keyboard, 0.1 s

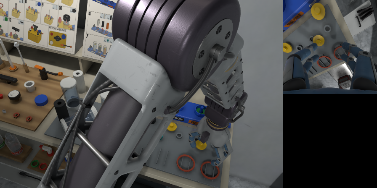R 224 687 423, 4 100 5, 65 1 -76, 64, tips 18 -40 147, 18 40 147, -18 40 146, -18 -40 147. Camera 748, 1 72 70, 100 -2 0

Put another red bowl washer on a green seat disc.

> d7 f4 s10 e1
